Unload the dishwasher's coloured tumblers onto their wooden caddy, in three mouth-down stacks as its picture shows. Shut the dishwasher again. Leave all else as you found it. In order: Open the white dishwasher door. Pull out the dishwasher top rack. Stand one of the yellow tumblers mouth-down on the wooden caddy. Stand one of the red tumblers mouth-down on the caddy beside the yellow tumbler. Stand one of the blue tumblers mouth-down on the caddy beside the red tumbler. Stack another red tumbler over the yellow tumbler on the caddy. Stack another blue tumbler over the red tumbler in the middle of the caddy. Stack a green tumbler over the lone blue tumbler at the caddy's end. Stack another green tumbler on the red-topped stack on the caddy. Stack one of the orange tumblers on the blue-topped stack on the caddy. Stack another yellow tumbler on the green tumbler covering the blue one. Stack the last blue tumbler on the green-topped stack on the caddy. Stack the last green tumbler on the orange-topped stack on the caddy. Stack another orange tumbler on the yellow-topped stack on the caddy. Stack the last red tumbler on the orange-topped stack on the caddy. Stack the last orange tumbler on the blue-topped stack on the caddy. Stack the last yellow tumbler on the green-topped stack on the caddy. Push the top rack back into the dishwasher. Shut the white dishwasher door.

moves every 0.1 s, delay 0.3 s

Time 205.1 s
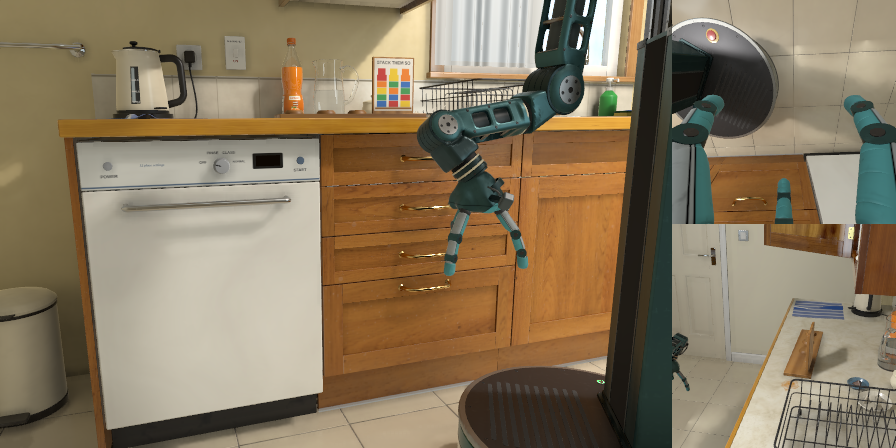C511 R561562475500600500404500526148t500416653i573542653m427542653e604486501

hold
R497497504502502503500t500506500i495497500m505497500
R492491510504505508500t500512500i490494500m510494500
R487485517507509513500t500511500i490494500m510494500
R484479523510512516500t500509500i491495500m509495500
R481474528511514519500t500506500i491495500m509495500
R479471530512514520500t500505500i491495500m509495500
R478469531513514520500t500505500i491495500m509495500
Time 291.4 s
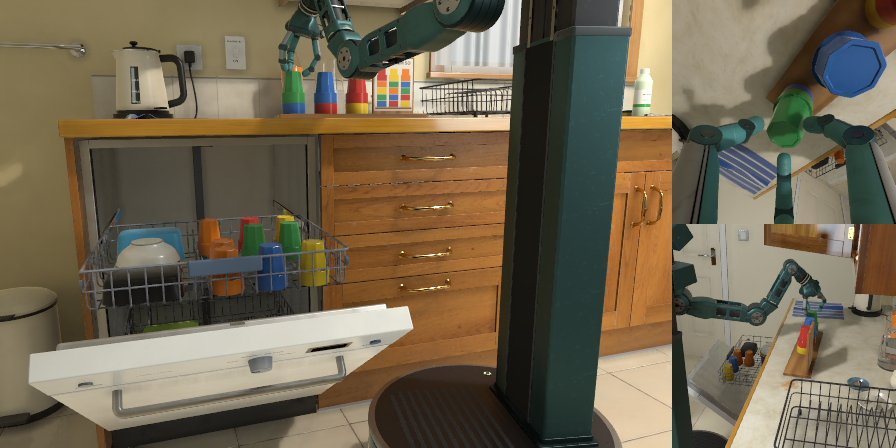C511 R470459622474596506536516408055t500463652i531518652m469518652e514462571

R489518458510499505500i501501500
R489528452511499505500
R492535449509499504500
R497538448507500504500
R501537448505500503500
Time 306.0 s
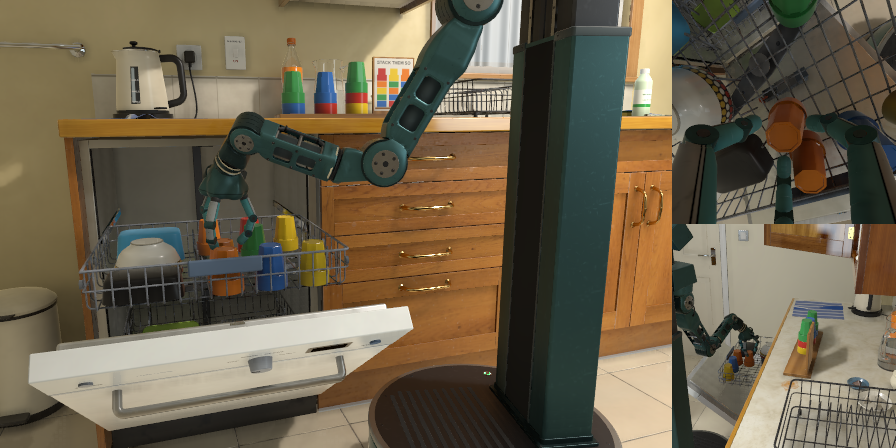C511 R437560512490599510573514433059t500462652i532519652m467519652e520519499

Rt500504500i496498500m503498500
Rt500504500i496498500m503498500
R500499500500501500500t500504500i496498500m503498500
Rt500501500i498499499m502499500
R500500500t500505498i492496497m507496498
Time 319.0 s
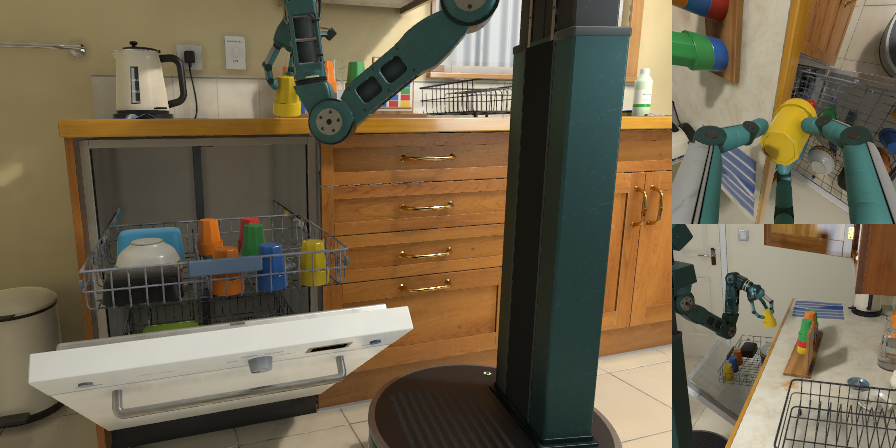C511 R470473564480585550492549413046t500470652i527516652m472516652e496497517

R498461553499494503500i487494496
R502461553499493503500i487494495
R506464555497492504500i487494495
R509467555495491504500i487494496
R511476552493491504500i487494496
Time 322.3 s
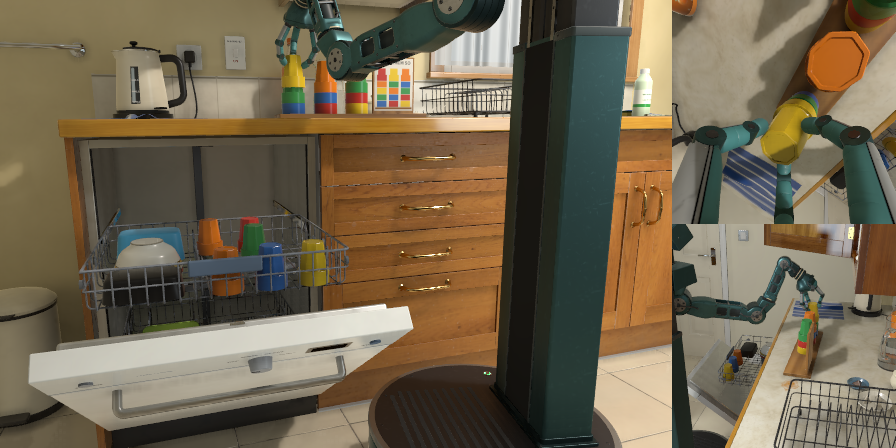C511 R470457623479595525518529406046t500470652i527516652m472516652e507464566

Ri487496496m514491495
Ri487496496
Ri487496496
Rt500506498i490497497m511493496
Rt500502499i497499499m504498499
R500499500t500499500i501500500m499500500
R500498500t500499500i501501500m499501500
R500496500t500498500i501501500m499501500
R500489499t500498500i502501500m498501500
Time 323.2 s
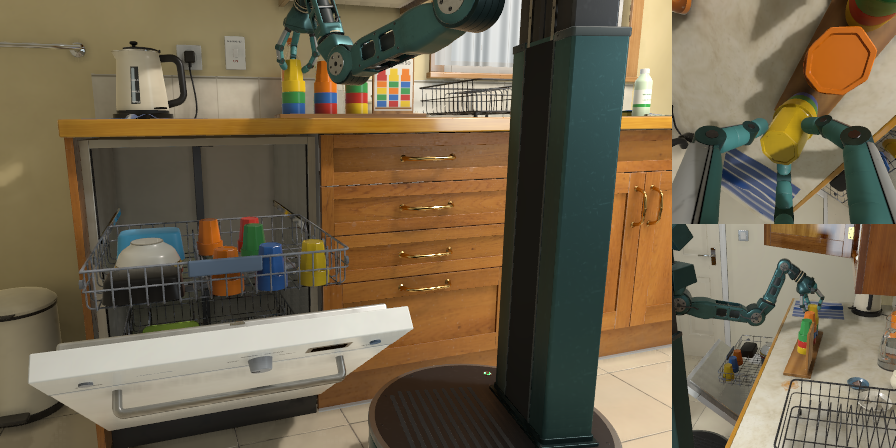C511 R470459623480595525518529406047t500470652i528516652m472516652e508465566

R500481498t500493500i505503500m495503500
R501476493501500501500t500490500i508504500m493504500
R501476486503500502500
R497486473505499503500
R492500462506499503500t500498500
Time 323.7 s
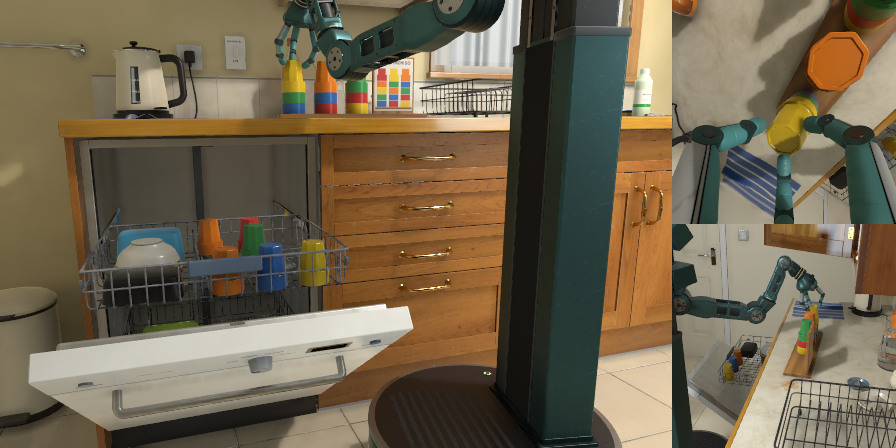C511 R470455623480595525518529406052t500467652i530517652m469518652e507461566

R488517454506499502500
R486529450505499501500
R487537450504499501500
R491540452503499500500
R494541453501498499500
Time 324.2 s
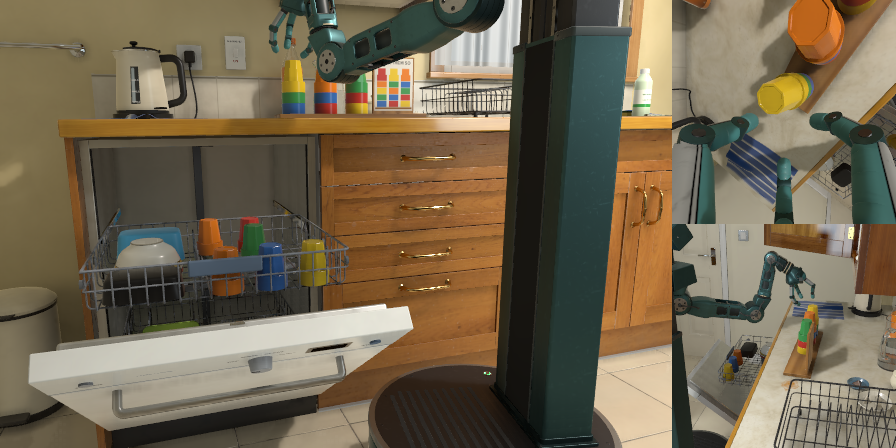C511 R467450608475591533518538409069t500457652i537521652m463521652e501467558

R496541452500498498500
R498541452499498497500
R499541452499498497500
R499540452498498497500
R500540453497498497500
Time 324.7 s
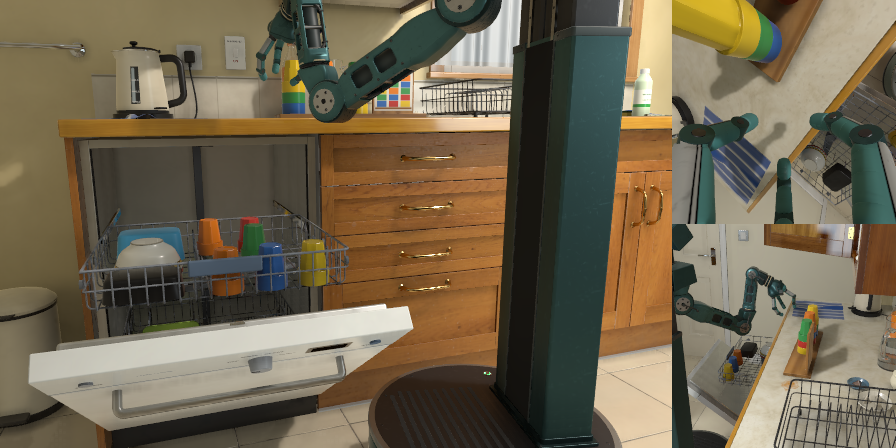C511 R462471582474589537520543412069t500457652i537521652m463521652e498490536

R500541453496497496500
R501542454496497496500
R501542454496498496500
R501542455496498497500
R501542455496497497500
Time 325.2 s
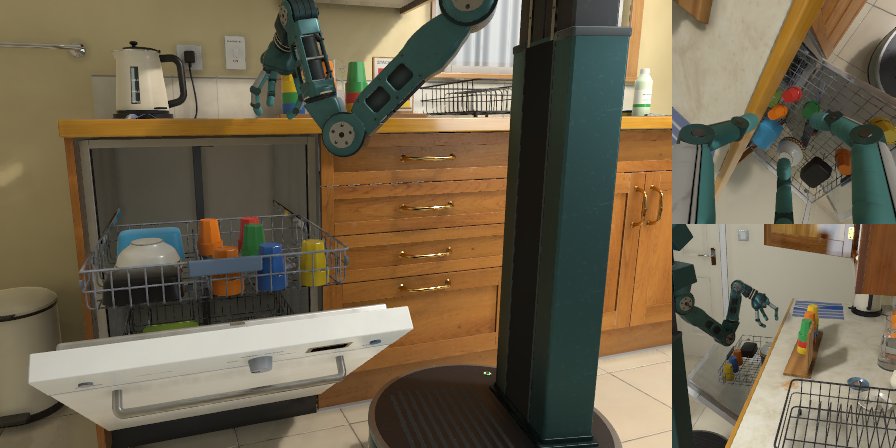C511 R462492557477592533526538411069t500457652i537521652m463521652e505507516

R501543455496497496500
R502543455496498496500
R502543455496498496500
R503543455495499496500
R504542456494500495500
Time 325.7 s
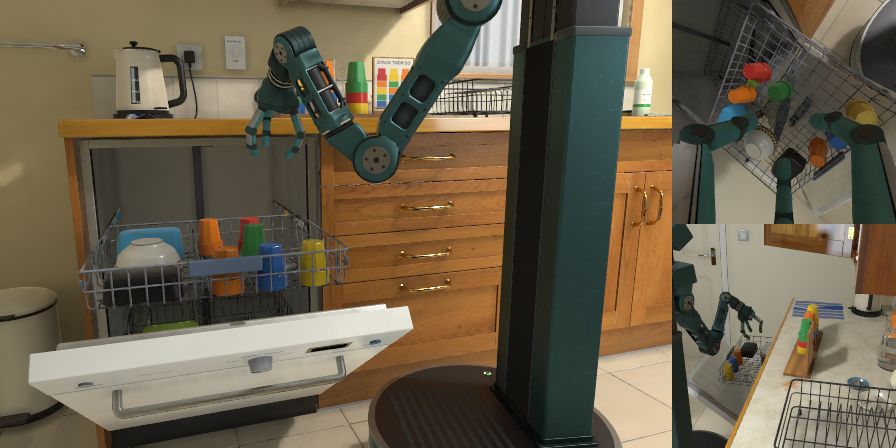C511 R462515532481595526532531411069t500457652i537521652m463521652e519518502

R505541458494501494500
R507541462494503493500
R506538474495503494500
R504532487497502496500
R502519495
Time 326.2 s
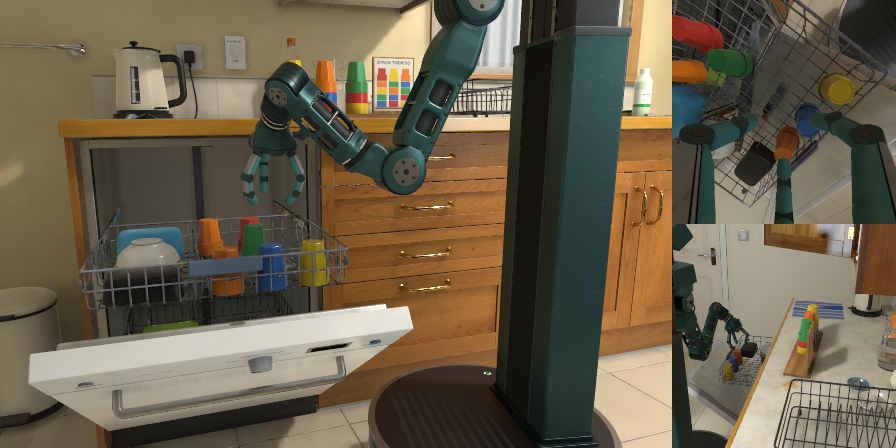C511 R463538509489598518535520409069t500457652i537521652m463521652e529523495

hold
R499500500
hold
R499501500t500502500i498499500m502499500
R498507500t500504500i496498500m504498500
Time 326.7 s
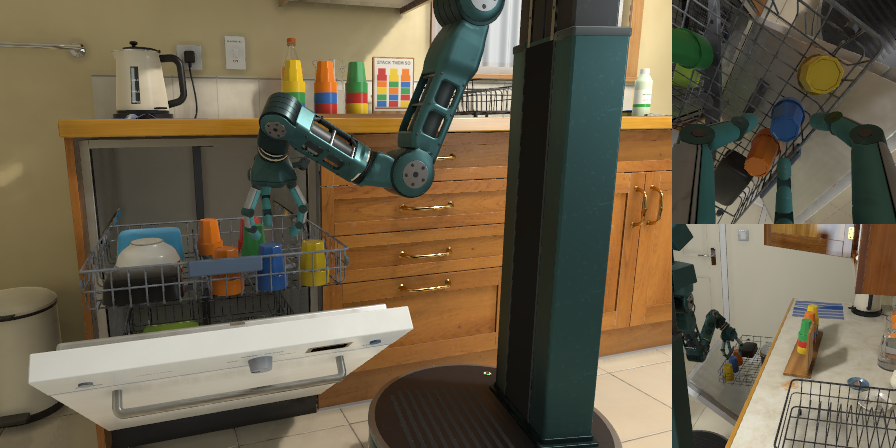C511 R465551501496599513533514407069t500457652i537521652m463521652e531524493

R497514499500501501500
R497520499t500504500i496498500m504498500
R498521500t500504500i496498500m504498500
R500518500499500500500m504498500
R500514500t500504500i496498500m504498500
R500508500m504498500
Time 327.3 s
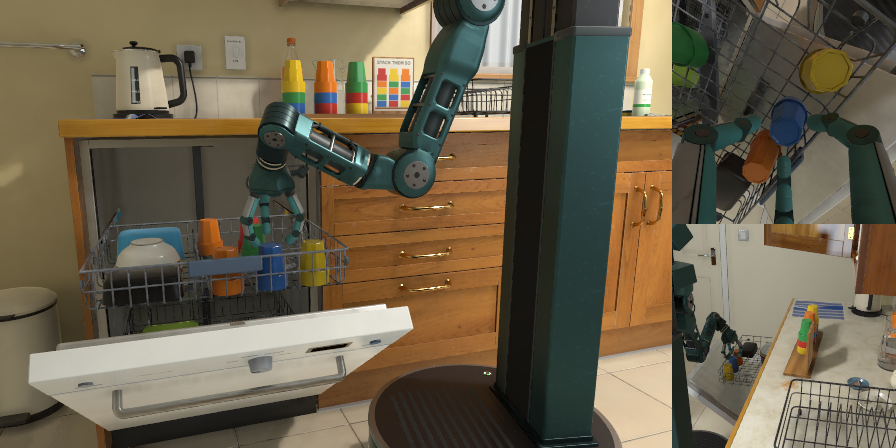C511 R464557501495599513532514406061t500461652i534519652m466519652e532524494

Rt500504500i497498500m504498500
Ri497498500m504498500
Rt500503501i497498501m504498500
Rt500503501i501500501m499500500
Rt500499500i499500500m501499500
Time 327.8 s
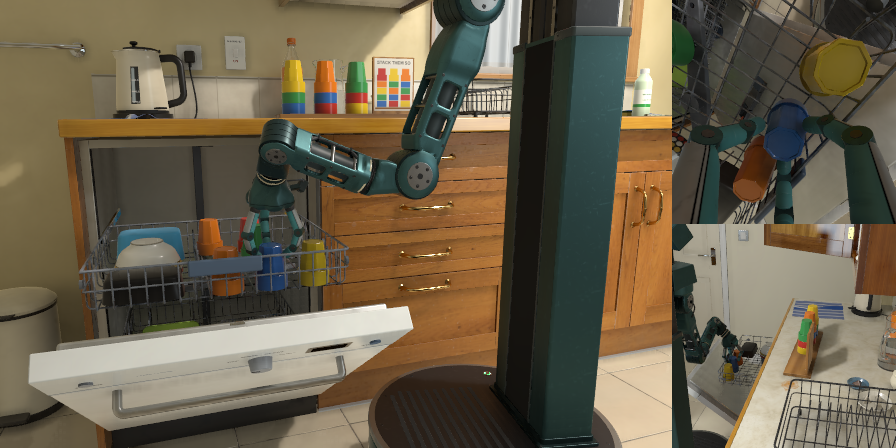C511 R464563501495599513532513406050t500466652i529517652m471517652e534525494

Rt500503499i494496498m507496498
R500499500t500507497i488493495m513493495
R500493501t500511496i485492494m515491494
R500484502
R501473504
R501465505
R499459506501499501500
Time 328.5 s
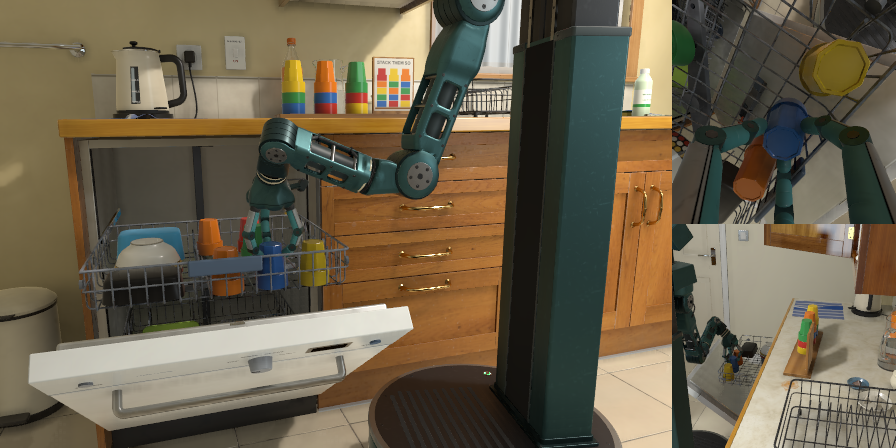C511 R464562501495599513532513406044t500470652i527515652m474515652e534525494

R497456509502498502500
R495456520505498504500
R492458533508497505500
R493458541509498505500
R495456543509501504500
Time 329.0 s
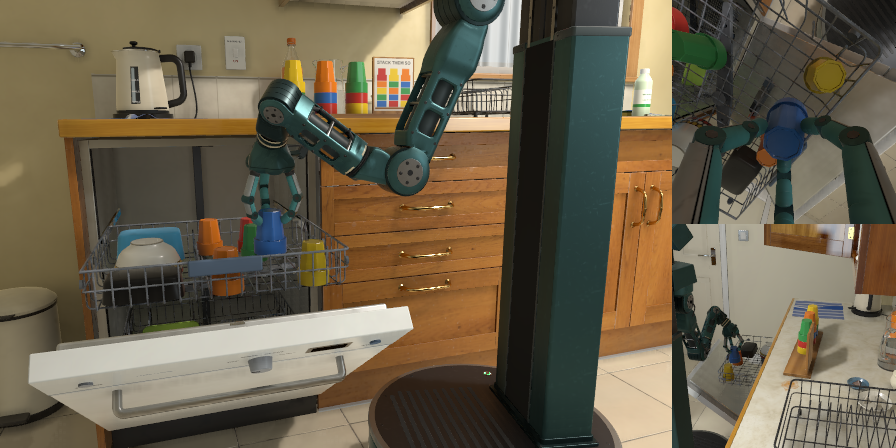C511 R464543504493599514533515407044t500470652i527515652m475515652e528523494

R497455542508504504500
R499453541508506503500
R501452539508507502500
R503451537508508502500
R504451536507510503500
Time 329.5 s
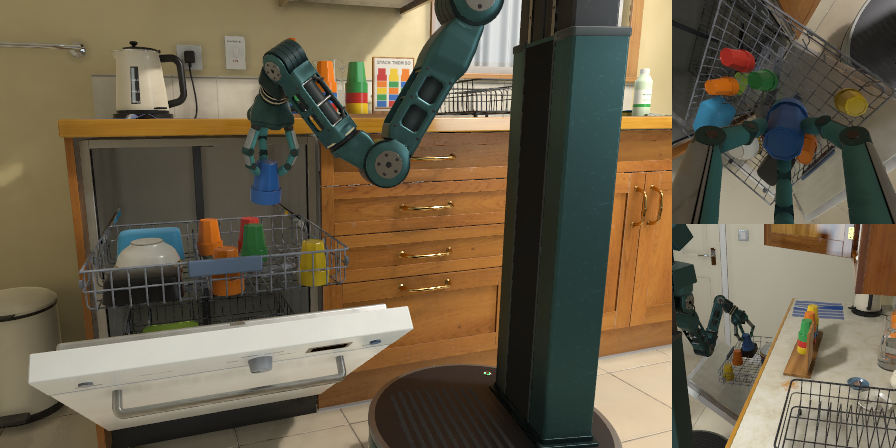C511 R461520525485595528532531410044t500470652i527515652m475515652e520519498

R506449535507511503500
R508448534507511503500
R509449534506512503500
R509452538504513503500
R510455541503513504500
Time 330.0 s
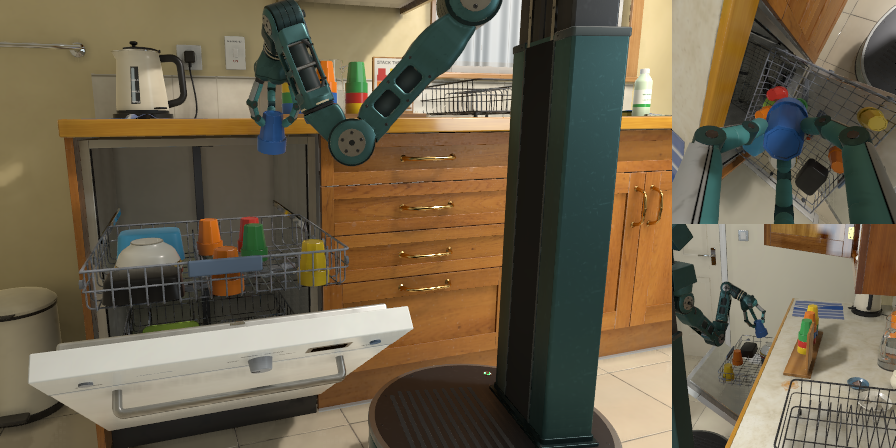C511 R463493545487590542515544411044t500470652i527515652m475515652e504508504

R511459545502512504500
R512462548501512504500
R514464549501511505500
R516464548501510505500
R519463547502509504500
